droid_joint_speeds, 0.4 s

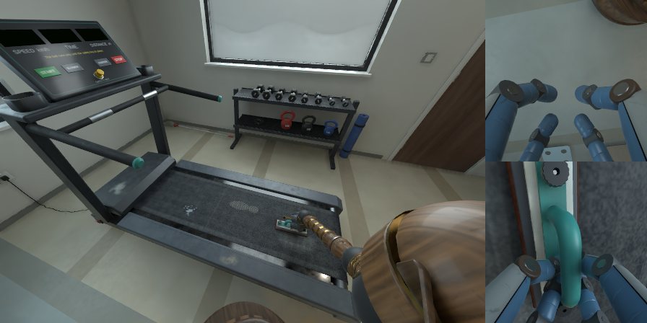R joints 76 35 -95 52 30 -40 82, 593 -595 270, 29 -18 -94, 15 -96 23, 3, tips 0 -11 180, 10 -2 178, 5 11 184, -5 0 181. L joints 37 75 99 140 -74 -96 -87, -8 594 776, 0 0 -100, 0 -100 0, 40, tips 0 30 179, 30 0 179, 0 -29 179, -30 0 179. Torso joints 172. Base. Head -17 40. Camera 114 -23 1426, 73 -23 -64, -30 -95 0

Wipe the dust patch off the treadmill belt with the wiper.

[0.27, 0.10, -0.08, -0.12, 0.35, 0.15, -0.47, 1.00, 0.000, 0.000, 0.000, 0.000, 0.000, 0.000, -0.002, -0.001, -0.003, 0.000, 0.000, 0.000, 0.00, 0.00, 0.00, 0.00, 0.00, 0.00, 0.00, 0.80, 0.000, 0.000, 0.000, 0.000, 0.000, 0.000, 0.000, 0.000, 0.000, 0.000, 0.000, 0.000, 0.000, 0.000, 0.000, 0.000, 0.00, 0.00]
